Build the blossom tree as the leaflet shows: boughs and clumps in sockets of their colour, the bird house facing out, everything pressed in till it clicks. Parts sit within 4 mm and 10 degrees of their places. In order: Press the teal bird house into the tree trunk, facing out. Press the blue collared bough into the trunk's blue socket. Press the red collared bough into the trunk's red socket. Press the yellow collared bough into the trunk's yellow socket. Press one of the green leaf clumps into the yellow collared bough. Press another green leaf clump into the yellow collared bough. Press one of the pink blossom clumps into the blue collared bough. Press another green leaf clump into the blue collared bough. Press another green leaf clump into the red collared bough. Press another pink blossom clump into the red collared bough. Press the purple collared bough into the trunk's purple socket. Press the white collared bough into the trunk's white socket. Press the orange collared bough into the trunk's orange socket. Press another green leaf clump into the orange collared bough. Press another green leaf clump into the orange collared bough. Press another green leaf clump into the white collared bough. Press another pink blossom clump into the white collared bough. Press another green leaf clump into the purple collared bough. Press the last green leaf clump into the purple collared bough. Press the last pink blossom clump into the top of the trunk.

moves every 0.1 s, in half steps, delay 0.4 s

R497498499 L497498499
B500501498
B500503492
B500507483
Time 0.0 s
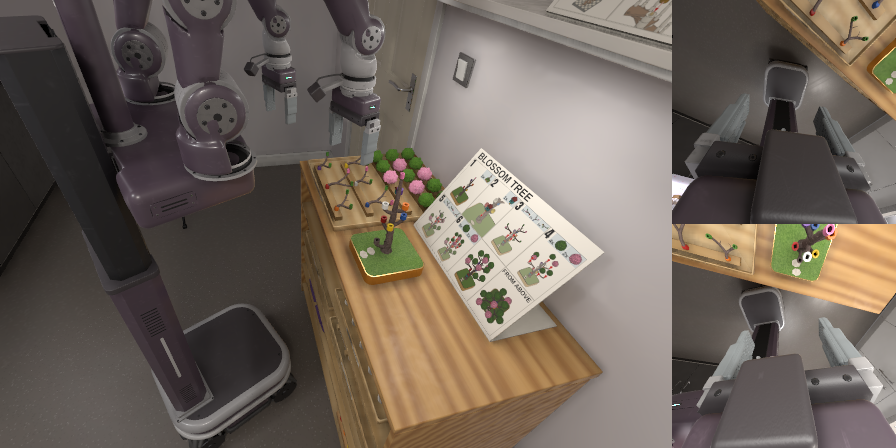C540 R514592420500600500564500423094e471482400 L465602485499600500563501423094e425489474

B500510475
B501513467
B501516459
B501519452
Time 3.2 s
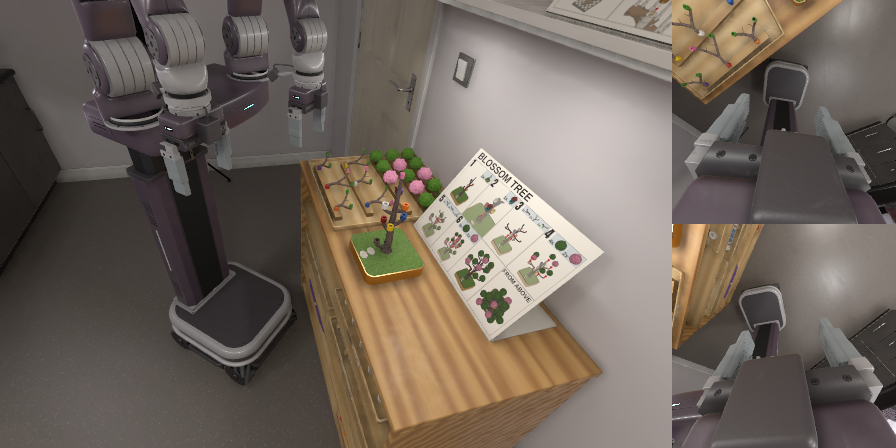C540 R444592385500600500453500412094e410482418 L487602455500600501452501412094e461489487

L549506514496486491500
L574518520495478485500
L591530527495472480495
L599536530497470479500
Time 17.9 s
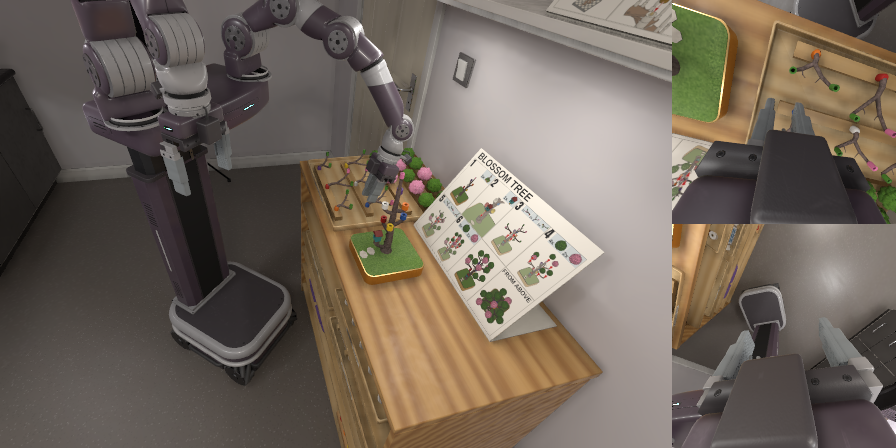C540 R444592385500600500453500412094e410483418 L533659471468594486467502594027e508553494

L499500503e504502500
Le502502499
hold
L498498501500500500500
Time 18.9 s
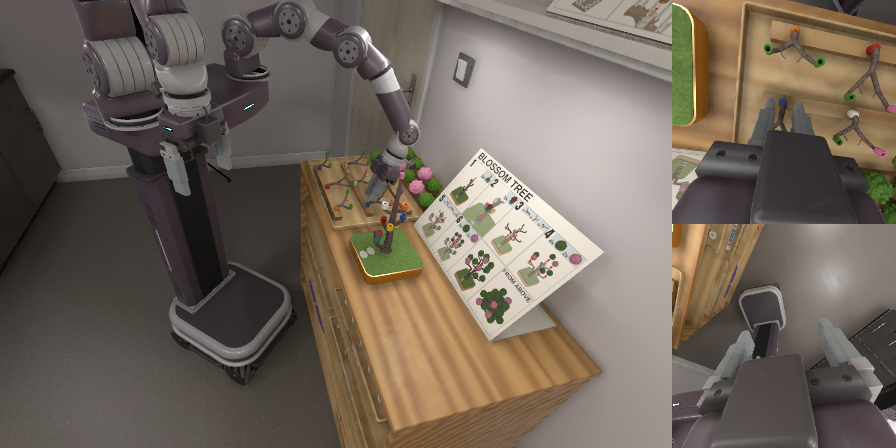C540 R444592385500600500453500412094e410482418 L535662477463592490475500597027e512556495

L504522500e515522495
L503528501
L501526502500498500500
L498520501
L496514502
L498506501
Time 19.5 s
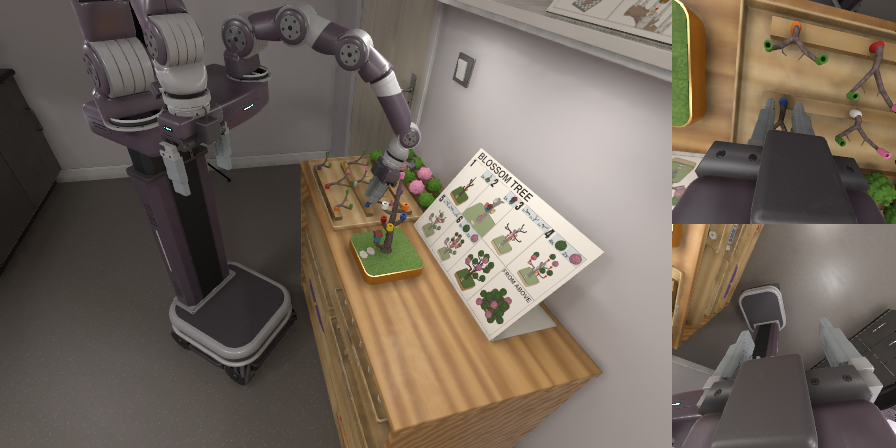C540 R444592385500600500453500412094e409483418 L536665476462592491475499597027e514560494

hold
hold
L497498499500500500473
hold
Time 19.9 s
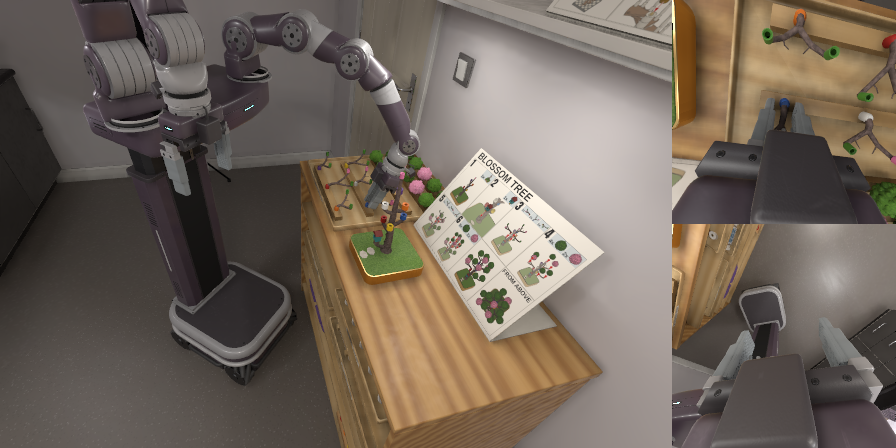C540 R444592385500600500453500412094e409483418 L536670477462592491474499597027e514564495

L498498501
hold
hold
L498492501502500495500
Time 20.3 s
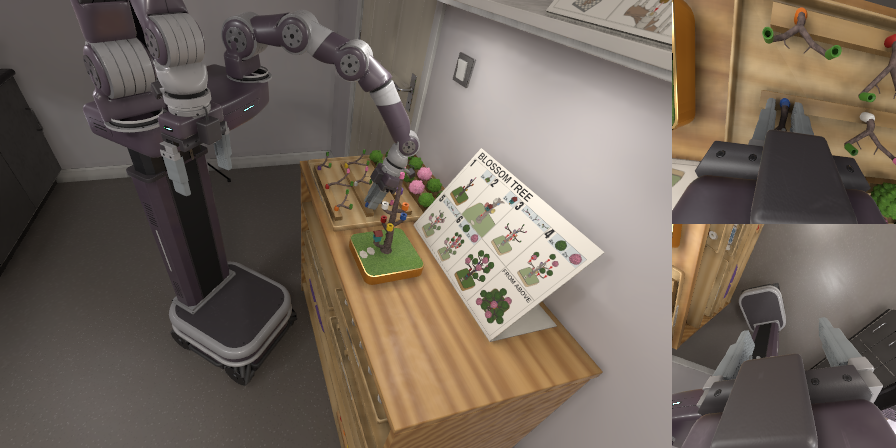C540 R444592385500600500453500412094e410483418 L536670477462592491474499597014e514564495

L498484501504500489500
L498472501
L498466501
L498472501
L498484501
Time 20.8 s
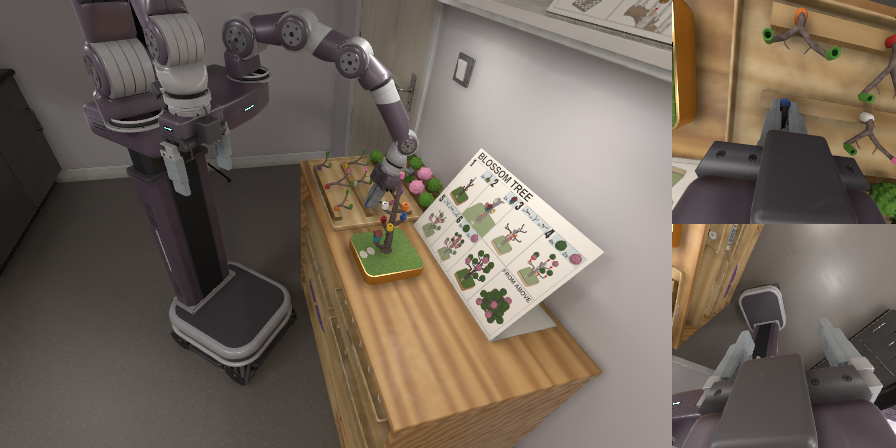C540 R444592385500600500453500412094e410483418 L536669477465593492474499597013e514562494

hold
hold
hold
hold
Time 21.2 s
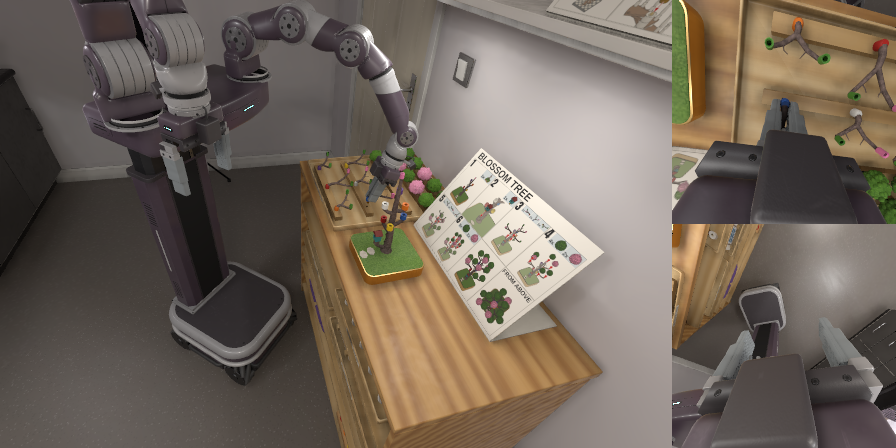C540 R444592385500600500453500412094e410483418 L536663477467594492474499597013e514555494

hold
L497498499
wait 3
L492476502
L487452504500496500500
L478430506500492500500
L470414508500490500500
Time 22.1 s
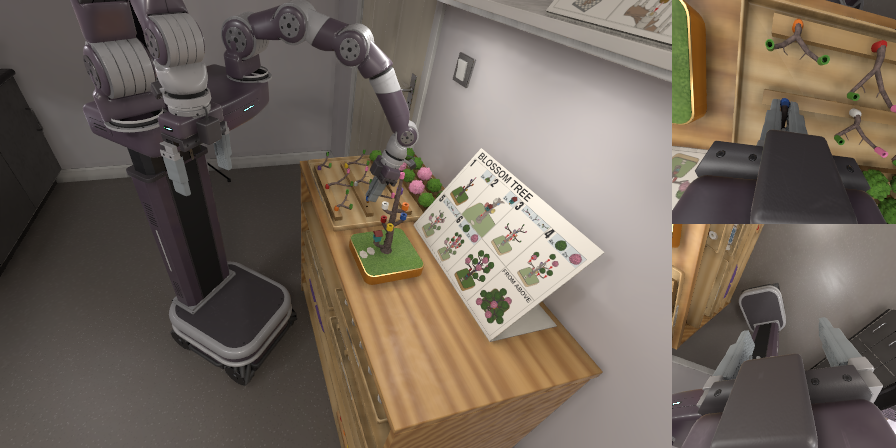C540 R444592385500600500453500412094e410483418 L536663476466594492474499597013e513554494

L467406509499488503500
L465406510499488503500
L461408512501488502500
L458408514501486502500
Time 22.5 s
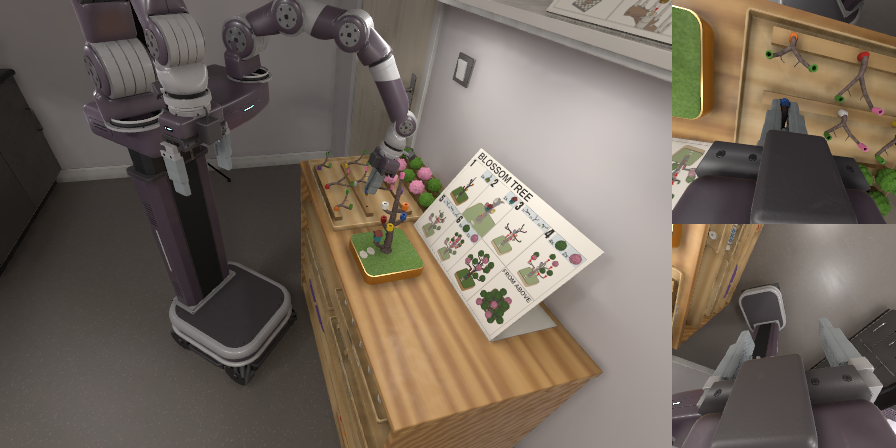C540 R444592385500600500453500412094e410483418 L532652477468594491470499595013e510538495

L451412519499486503500
L446420522499488503500
L442434523499492503500
L443450525502494504500
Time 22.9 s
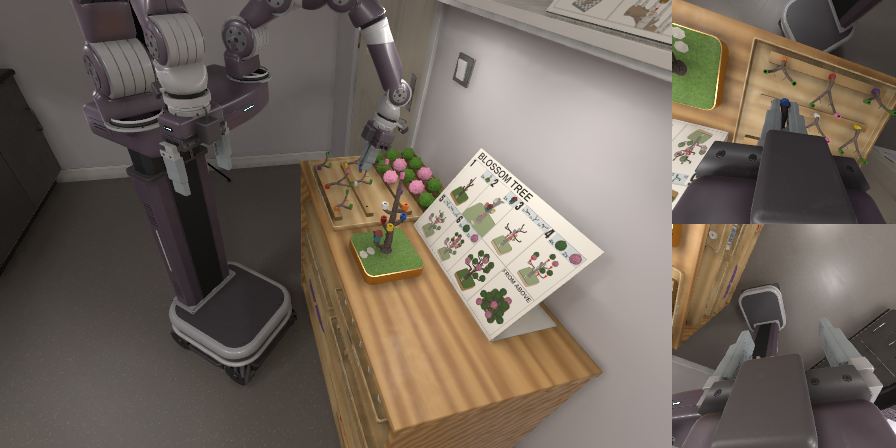C540 R444592385500600500453500412094e410483418 L525631480470594487460500592013e501518499

L452472521
L465490515501500502500
L482496509
hold
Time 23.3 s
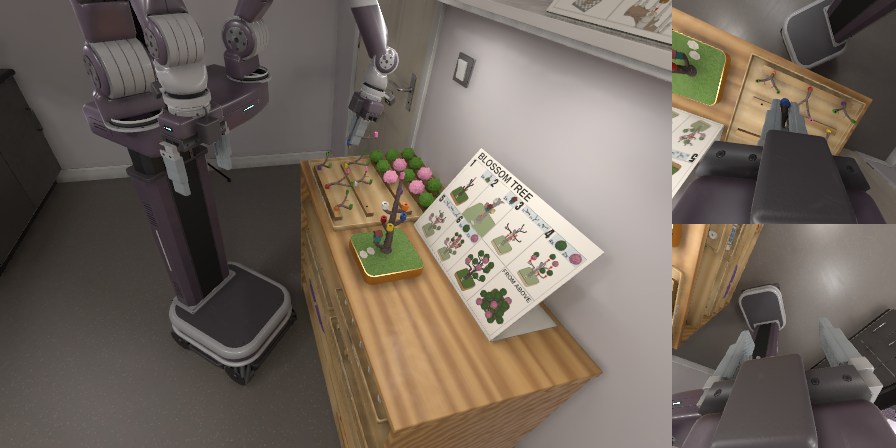C540 R444592385500600500453500412094e410483418 L514616484470594484453500588013e490503504

hold
hold
B500500499
B503499492
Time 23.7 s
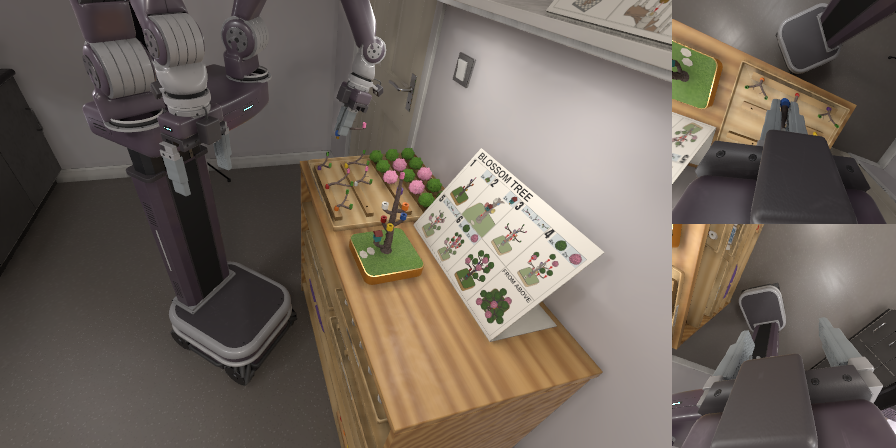C540 R444592385500600500453500412094e410483418 L508613487470594484452499588013e487501505

B509498480
B515496466
B520494454
B524493444
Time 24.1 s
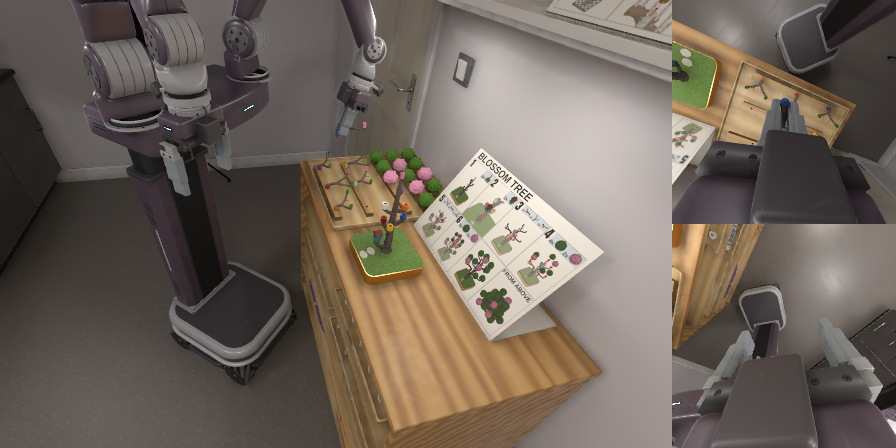C540 R444592385500600500452500412094e409483418 L508613486469594484453499588013e488501504

B527491435
B529490431
B530490429
B529491431
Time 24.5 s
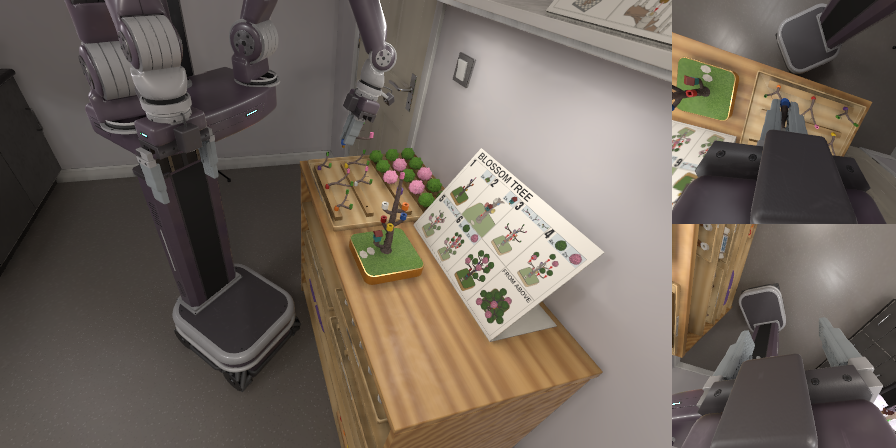C540 R436592374500600500441500420094e407483411 L514613465468594489466499594013e496501486

B527491435
B525492441
B521494450
B516495461
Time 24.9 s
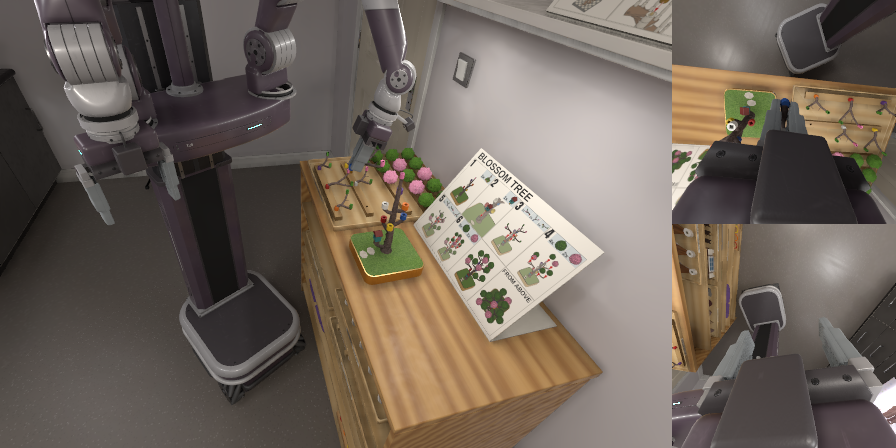C540 R421592358500600500425500434094e401483402 L517613431466594496487499599013e504501455

B510497476
B505499490
hold
hold
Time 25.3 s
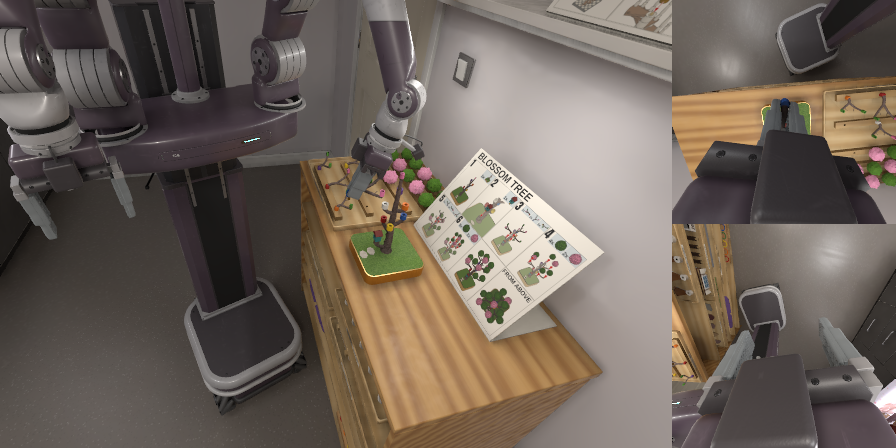C540 R408592350500600500415500447094e395483396 L514613407466594502503499600013e505501433

hold
hold
hold
hold
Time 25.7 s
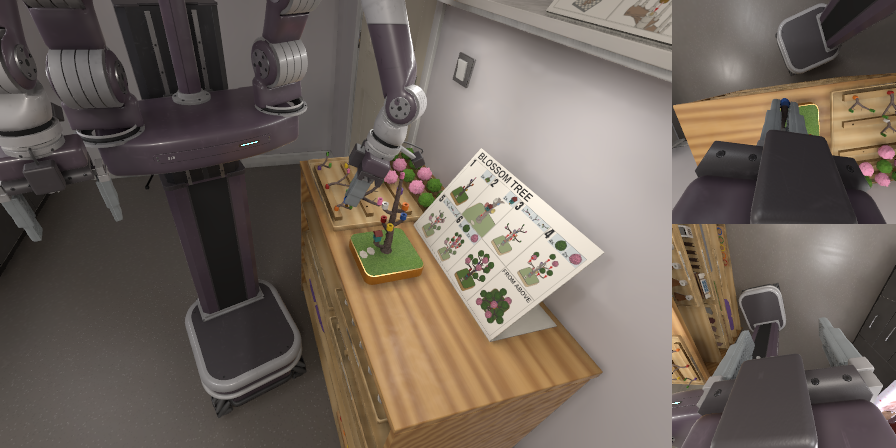C540 R407592349500600500414500448094e394483396 L514613404466594502504499600013e505501430

hold
hold
L516492506499500498500
L539486508498498496500
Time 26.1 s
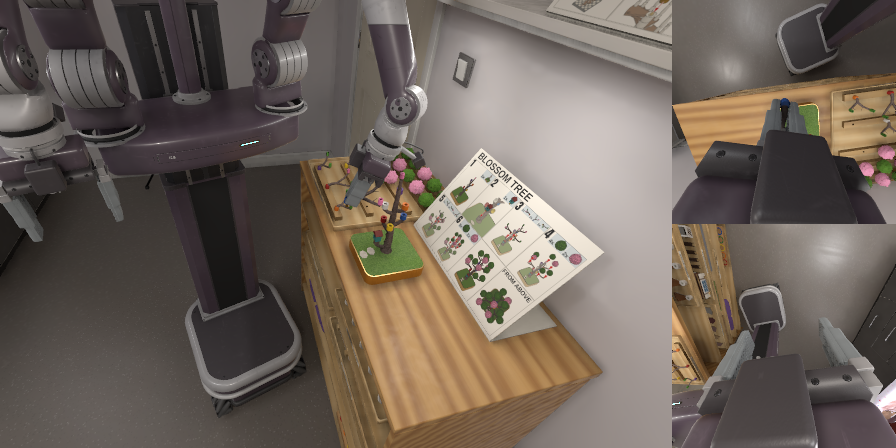C540 R407592349500600500414500448094e394483395 L514613404466594502504499600013e505501430

L565486511493494490500
L588490511489490483500
L596492511489486481500
L597496513489484483500
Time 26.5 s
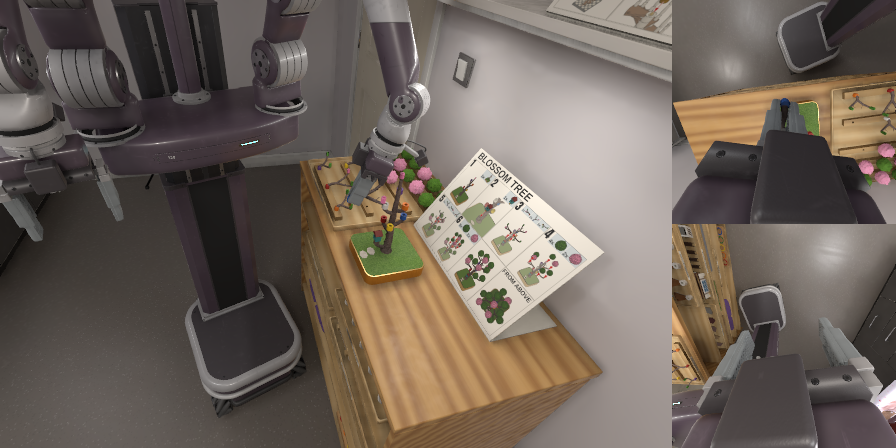C540 R407592349500600500414500448094e394483395 L518612405467594501504500600013e507501431

L592502520493484490500
L583510533498484501500
L564522554505484511500
L541532571508486516500
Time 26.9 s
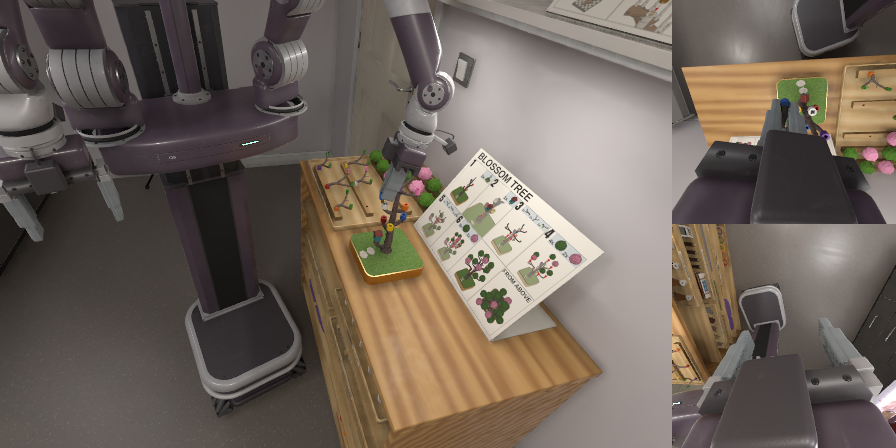C540 R407592349500600500414500448094e394483395 L539610406478597490494509599013e513502437

L523538571509492514500
L508540563508496512500
L499534543506498508500
L494526525
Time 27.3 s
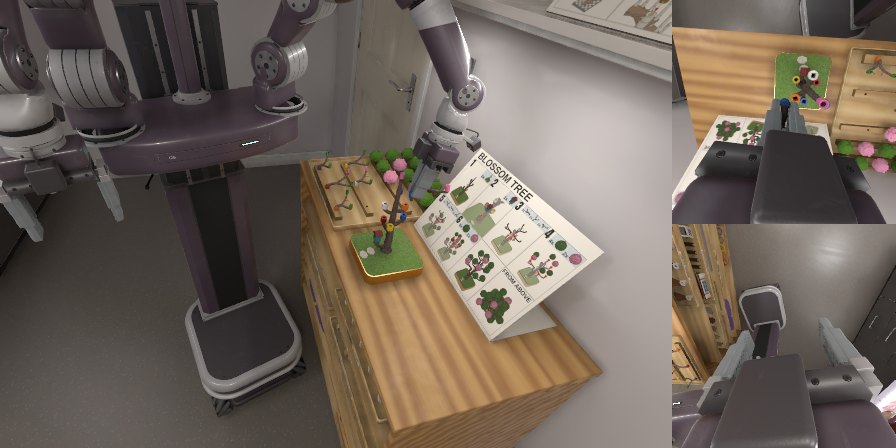C540 R407592349500600500414500448094e394483395 L553615417472595489482506598013e525510442

R497500499 L494514512
hold
hold
hold
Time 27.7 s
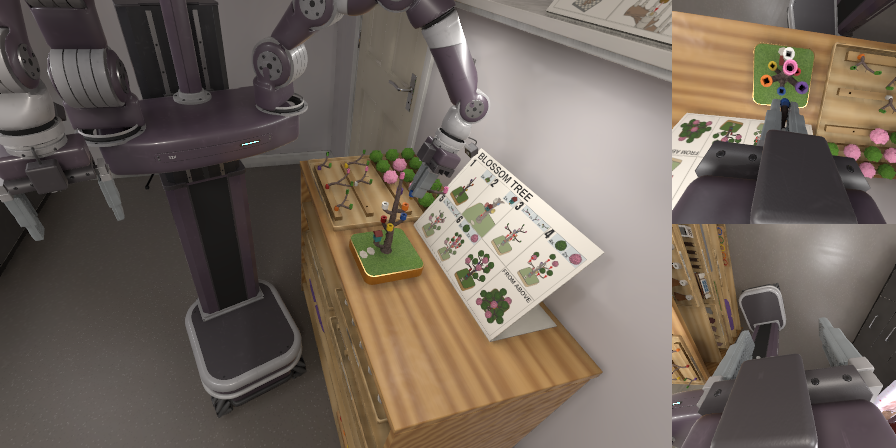C540 R407592349500600500414500448094e394483395 L555623427466594493480501598013e530516445

hold
hold
hold
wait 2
L493510490
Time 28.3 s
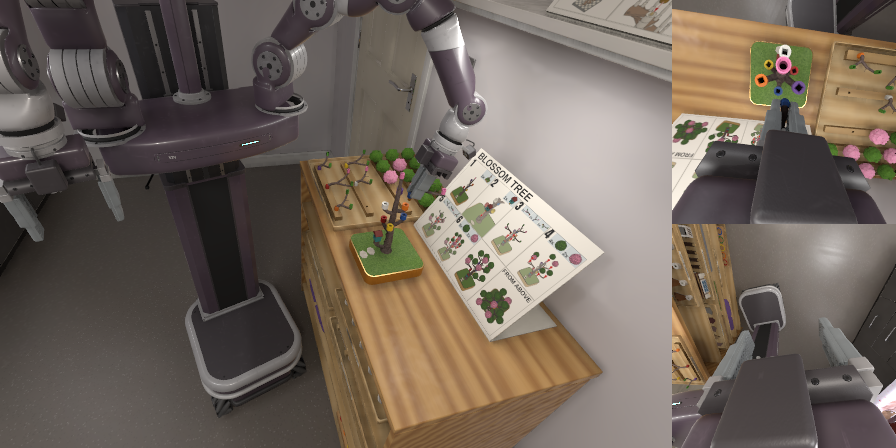C540 R407592349500600500414500448094e394483395 L554623427466594493480500598013e531516445

L487524482498502501500
L488530484
L493532490498500501500
L496528497
L496522502
L497518504
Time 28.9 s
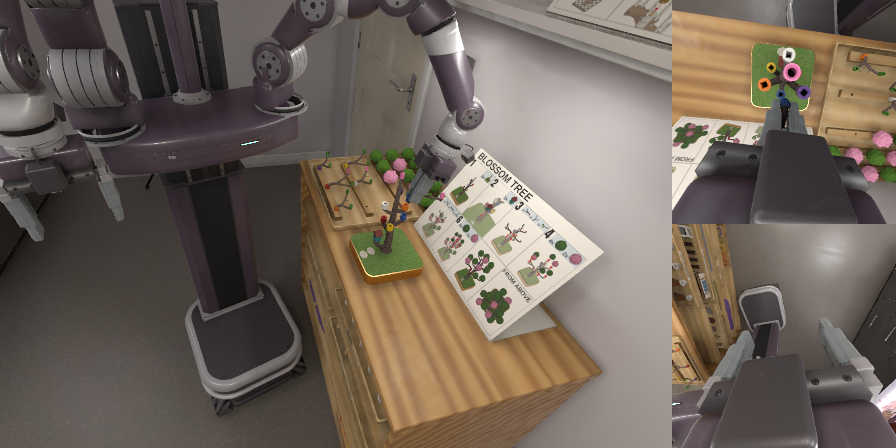C540 R407592349500600500414500448094e394483395 L553626425466594493481501598013e531518443

L498518501
hold
hold
hold
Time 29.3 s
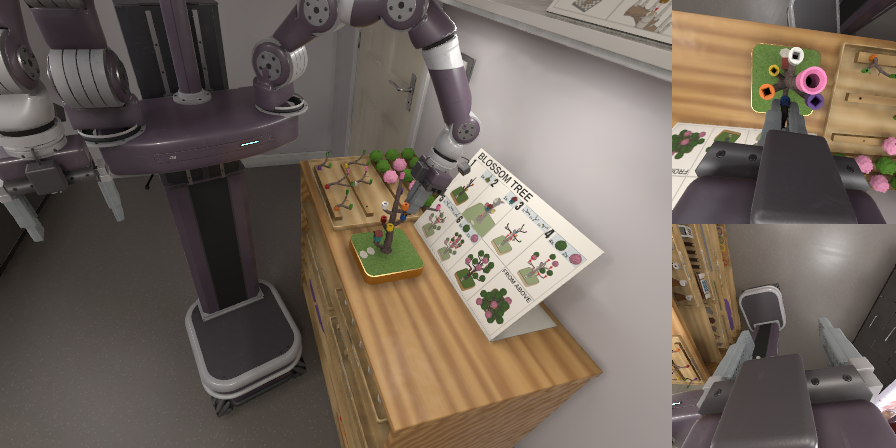C540 R407592349500600500414500448094e394483395 L552633424465593492481501598013e534524442

L498504501500500500510
L498504501500500500506
hold
hold
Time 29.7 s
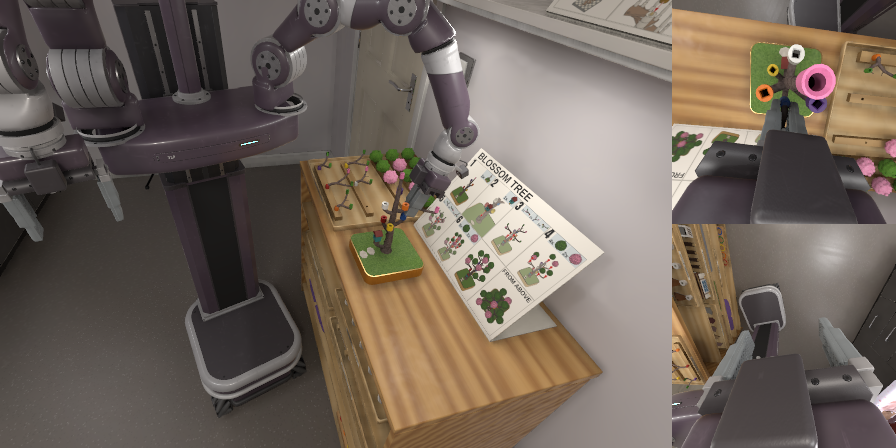C540 R407592349500600500414500448094e394483395 L552635424465593492481501598013e534524442

L498494501
L496486502499496498500
L496480502499494498500
L496484502500496500500
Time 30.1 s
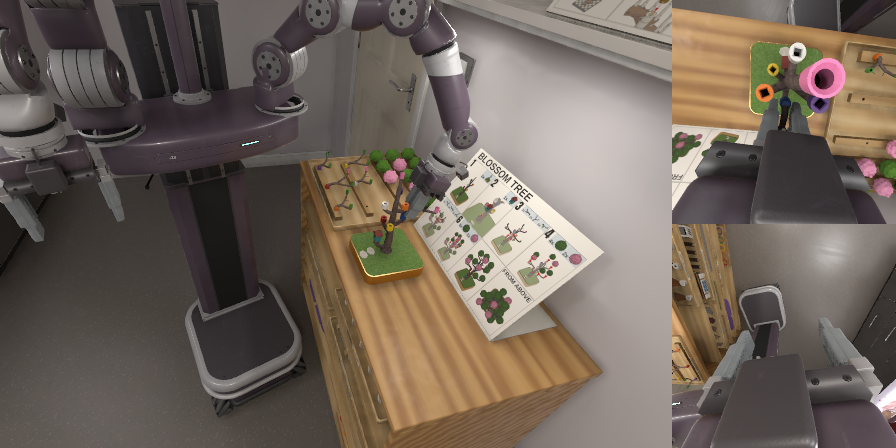C540 R407592349500600500414500448094e394483395 L552636424465593492481501598019e534525442

L498492501
hold
L498496501
L496496502500500500482
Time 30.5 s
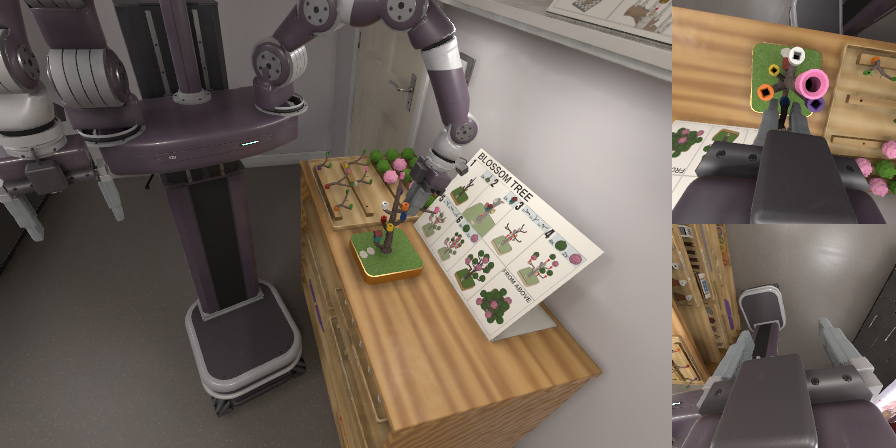C540 R407592349500600500414500448094e394483395 L552633424466594491478502598019e533523442

hold
hold
hold
L497500499
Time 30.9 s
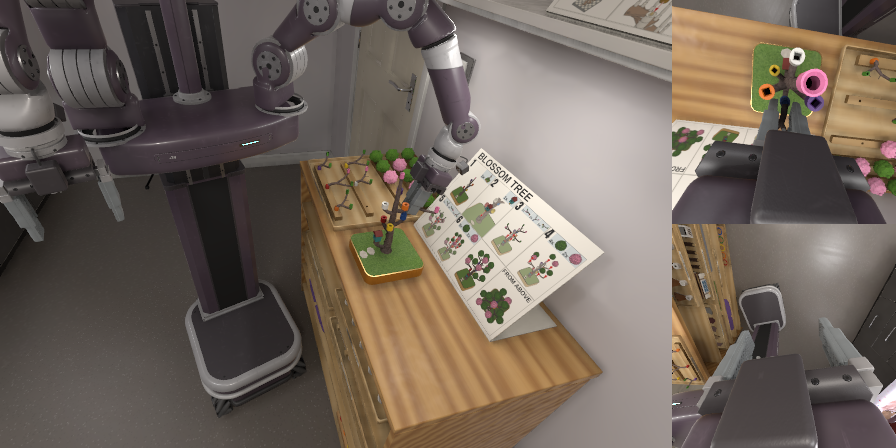C540 R407592349500600500414500448094e394483395 L552632424466593491478501598009e533522443

L497506499
L497514499
L497520499
L497524499
L497524499
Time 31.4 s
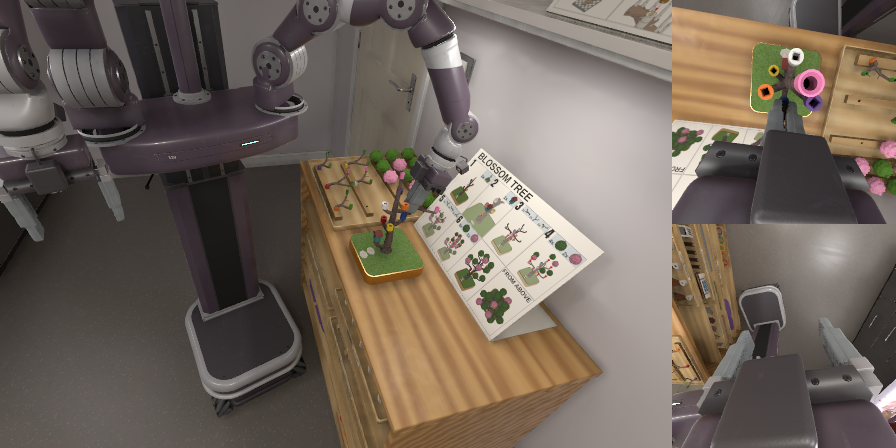C540 R407592349500600500414500448094e394483395 L552632424465593491478501598008e533522443

hold
hold
L497508499
L498494501
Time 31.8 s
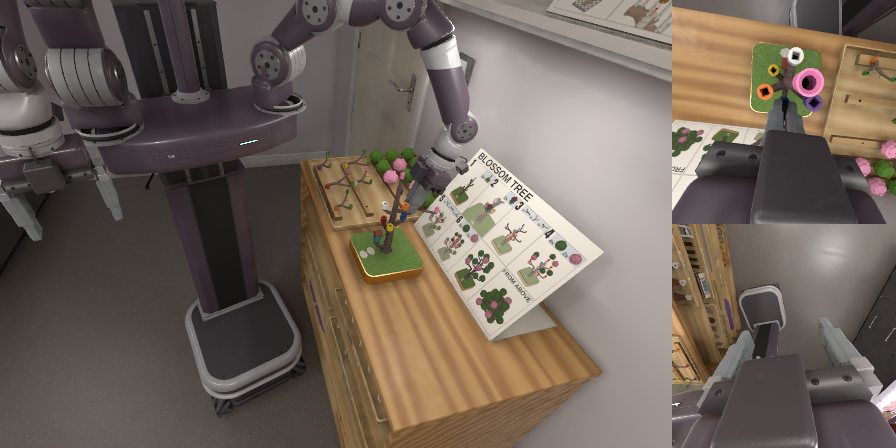C540 R406592349500600500414500448094e394483395 L552633424466594491478502598008e534523442

L496492502
hold
hold
L497492499500500500514
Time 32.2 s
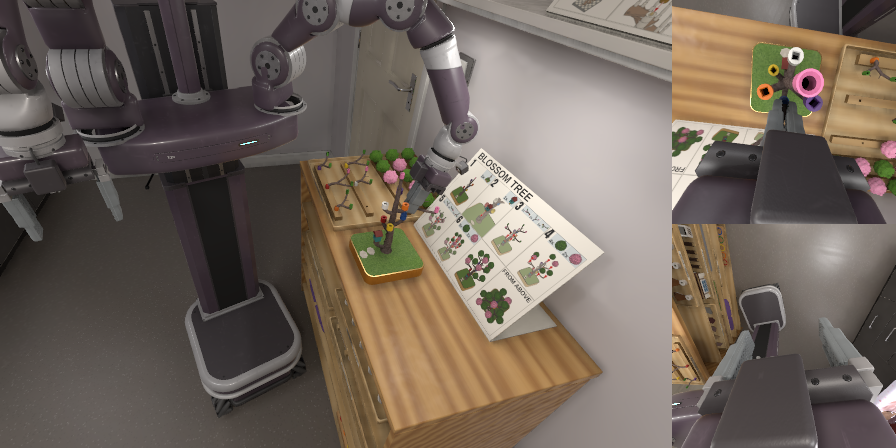C540 R407592349500600500414500448094e394483395 L552633424466594491478501598008e533522443

hold
L498492501
hold
L498496501
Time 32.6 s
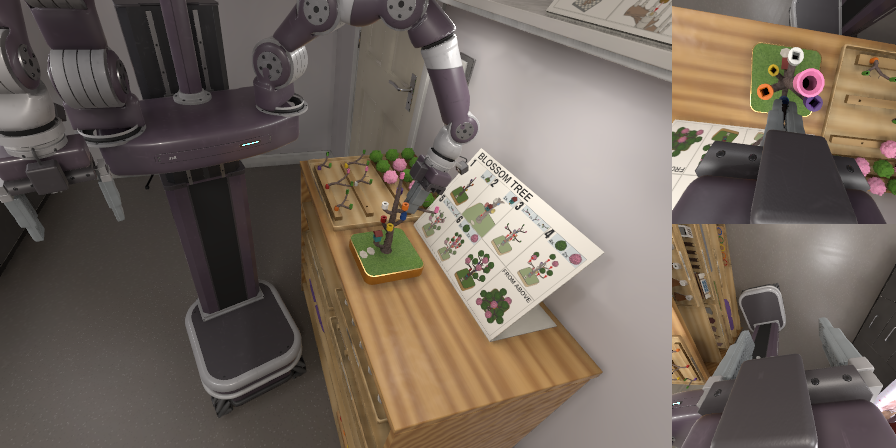C540 R407592349500600500414500448094e394483395 L552633424466594491478501598008e533522443

L504480503
L508464512500498500500
L503458543503494501500
L492462575505488502500
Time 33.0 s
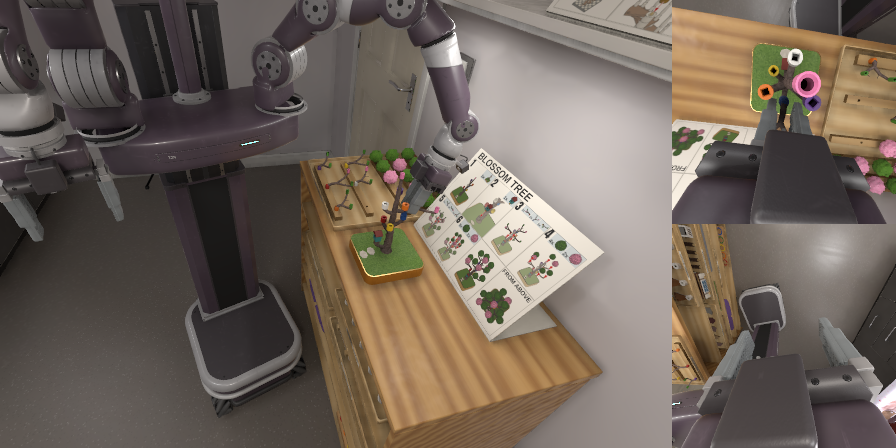C540 R407592349500600500414500448094e394483395 L552632424466594491478501598022e533522443

L476474589509478505500
L461488585510470506500
L452498575512468506500
L445506565514468506500
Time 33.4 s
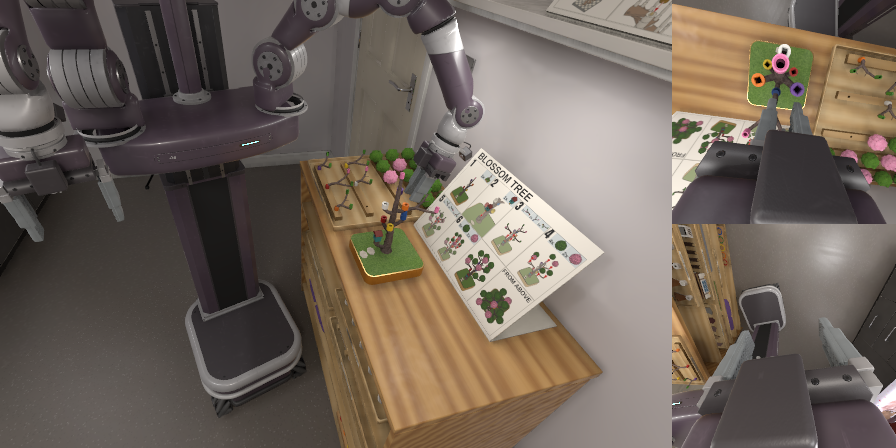C540 R407592349500600500414500448094e394483395 L553624433466594491473499596022e530515449

L438514556514468506500
L431520555513468505503
L424528554512474506500
L420536554509480505500
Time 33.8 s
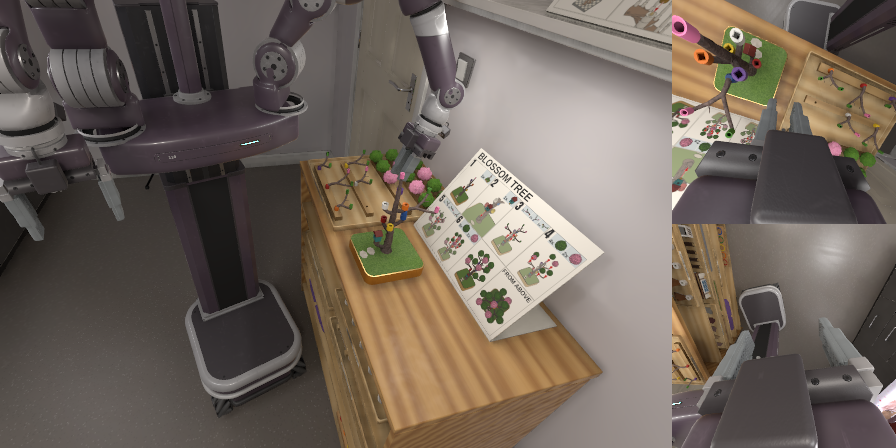C540 R407592349500600500414500448094e394483395 L544623450464593490451491587022e527510459

L420542554504492503500
L420546554500506500500
L424548554496518500500
L431550555492526497503
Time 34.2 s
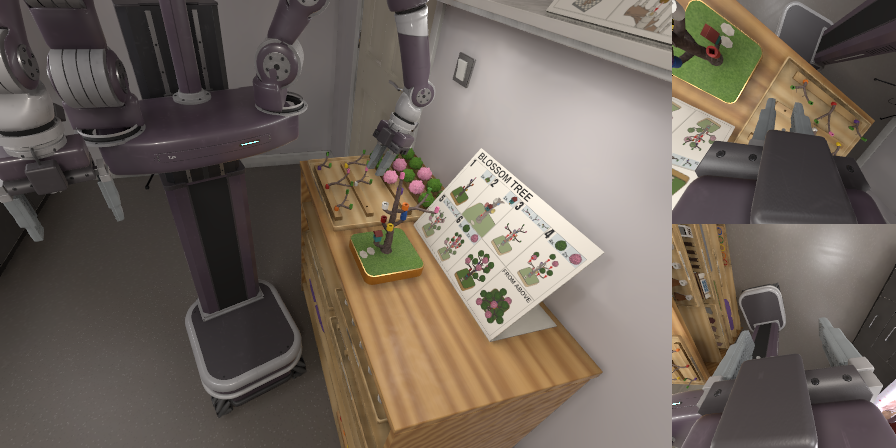C540 R407592349500600500414500448094e394483395 L528629462464593490435483574025e525510467

L443548557491532495500
L453546558489534496500
L461548566489534496500
L470548570491534495500
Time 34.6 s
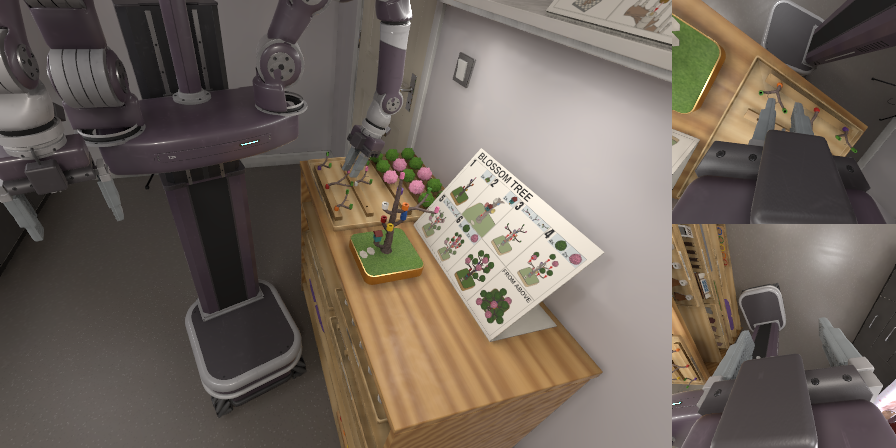C540 R407592349500600500414500448094e394483395 L513640474463592489443487581028e525517478

L478546573492528497500e489548570
Re501500502 L486542571495520498500e498544570
L492532557500512500500e500532551
L497522539e498522532
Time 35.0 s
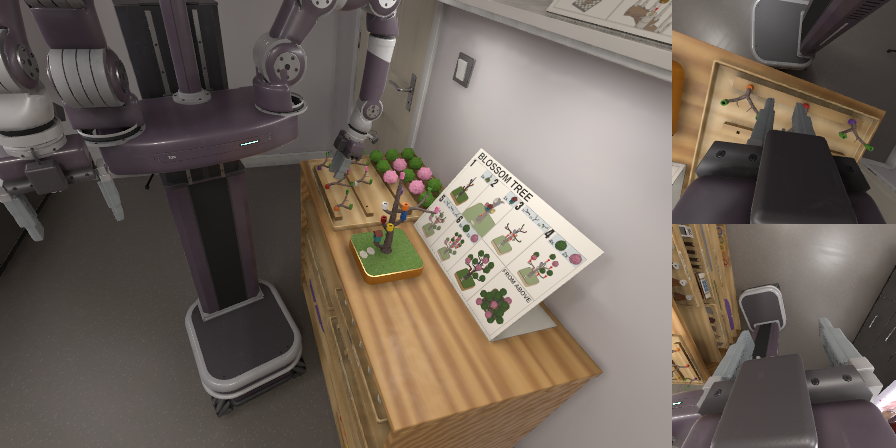C540 R407592349500600500414500448094e394483395 L504650488463592489465497594028e524527494

L500510518502502499500e498510514
L499502503e499502503
Le501500497
hold
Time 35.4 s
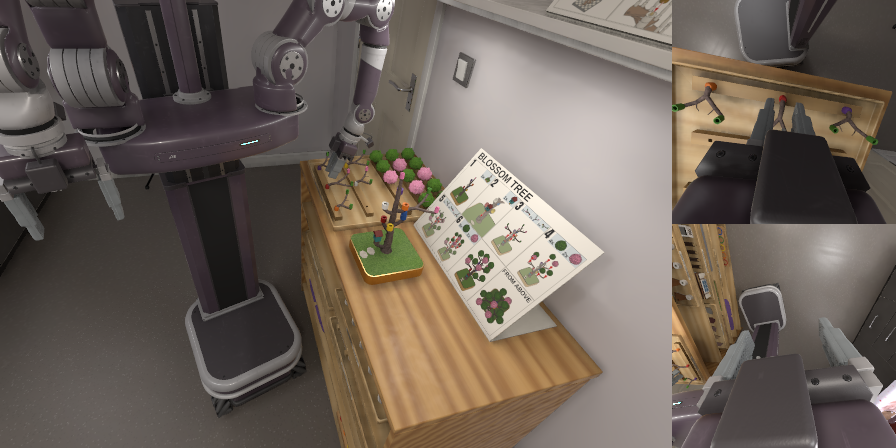C540 R407592350500600500414500448094e394483395 L503658501463592489474500596028e524535506

hold
hold
hold
L501498497
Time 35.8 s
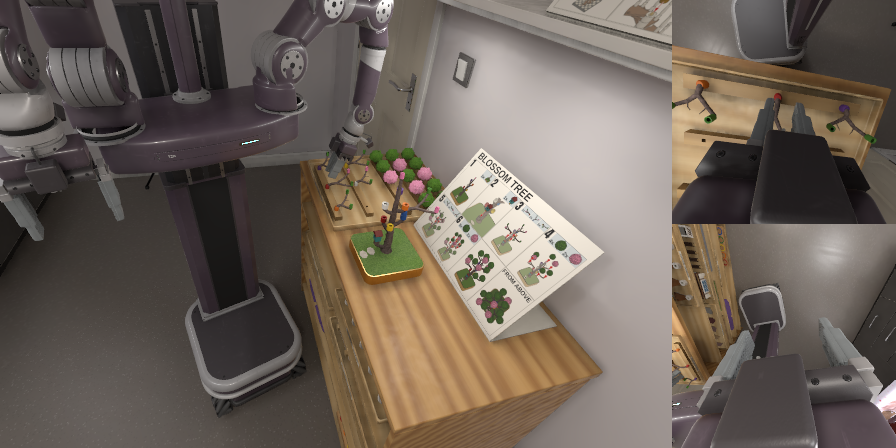C540 R407592349500600500414500448094e394483395 L503658501463592490474500597028e523535506

hold
hold
hold
L498500501
hold
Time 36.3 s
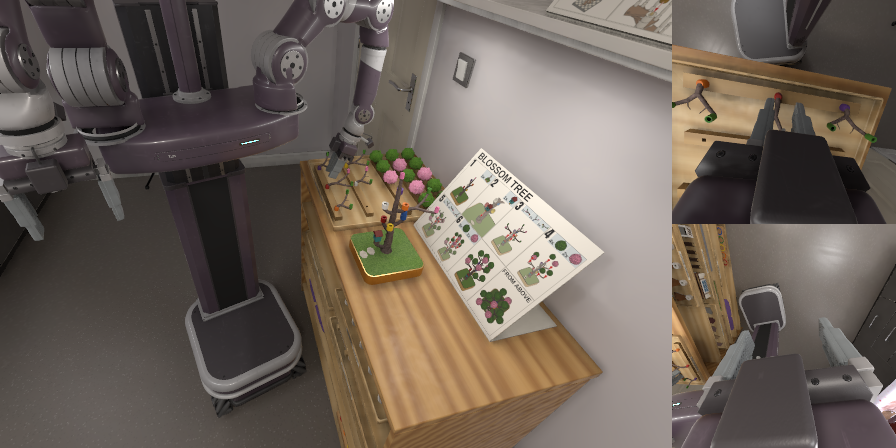C540 R407592349500600500414500448094e394483395 L503658501463592490474500597028e524535506

hold
L499498498
hold
L497506495
Re500502500 L496522487e516522501
L497534484e521536503
L497540490e518542505
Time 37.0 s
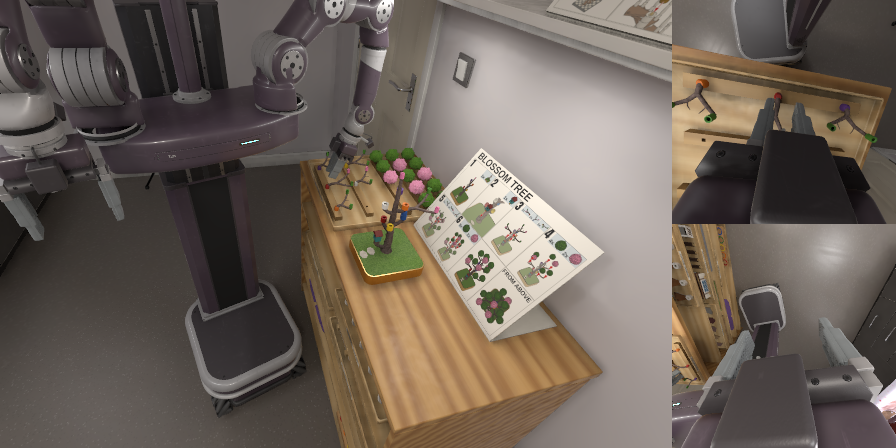C540 R407592349500600500414500448094e394483395 L503658501463592490474500597028e524535506

L498536496e512538507
L499526498
L500514500
hold
